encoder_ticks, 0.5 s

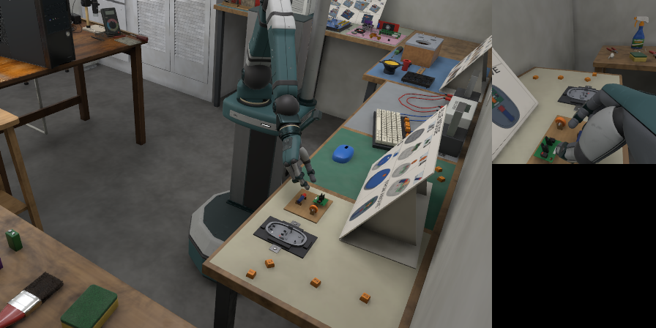R joints -39 20 121 -15 57, 494 404 64, 4 68 -73, 100 -5 0, 15, tips 15 26 124, 15 67 125, 6 44 74. Torso joints 517. Base. Camera 1449 664 720, -76 -37 -54, -48 87 8
1600,2277,3421,1875,2698,15,15,26,124,15,67,125,6,44,74,517,0,0,2048

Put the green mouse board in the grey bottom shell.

1586,2304,3400,1868,2700,15,15,26,125,15,68,126,6,44,74,517,0,0,2048
